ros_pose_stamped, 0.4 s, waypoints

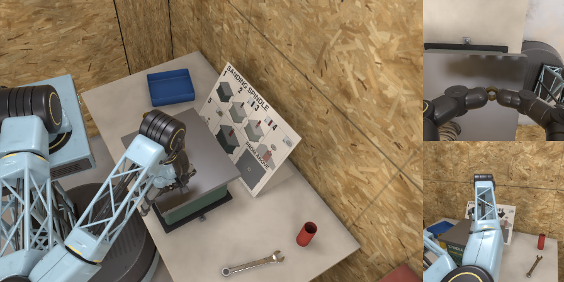R 359 -269 248, -1 1 -100, -99 -13 0, 9, tips 0 -19 158, 30 97 175, 0 14 160, -30 98 175. Camera 265 -768 1183, 23 53 -81, 93 -37 2
pose: {position: {x: 0.3595, y: -0.2690, z: 0.2476}, orientation: {x: -0.752, y: 0.659, z: 0.004, w: 0.001}}
gripper: {position: 0.0093}
thumb: {thumb_x: 0.0000, thumb_y: -0.0190, thumb_z: 0.1581}
index: {index_x: 0.0303, index_y: 0.0967, index_z: 0.1752}
middle: {middle_x: 0.0000, middle_y: 0.0135, middle_z: 0.1605}
ring: {ring_x: -0.0303, ring_y: 0.0975, ring_z: 0.1751}

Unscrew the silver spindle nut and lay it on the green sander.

pose: {position: {x: 0.3556, y: -0.2778, z: 0.2116}, orientation: {x: -0.754, y: 0.656, z: 0.001, w: -0.004}}
gripper: {position: 0.0000}
thumb: {thumb_x: 0.0000, thumb_y: -0.0131, thumb_z: 0.1551}
index: {index_x: 0.0303, index_y: 0.0947, index_z: 0.1762}
middle: {middle_x: 0.0000, middle_y: 0.0045, middle_z: 0.1555}
ring: {ring_x: -0.0303, ring_y: 0.0946, ring_z: 0.1757}
